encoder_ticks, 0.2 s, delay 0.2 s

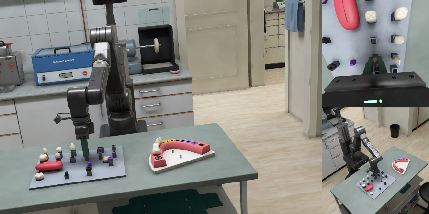R joints 8 42 68 0 71 80, 618 -142 923, -1 0 -100, -100 -4 1, 15. Torso joints 377. Base. Camera 2191 44 1567, -95 7 -30, 10 99 -8
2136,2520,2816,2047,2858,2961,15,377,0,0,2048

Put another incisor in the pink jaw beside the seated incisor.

2132,2489,2772,2047,2934,2953,0,377,0,0,2048
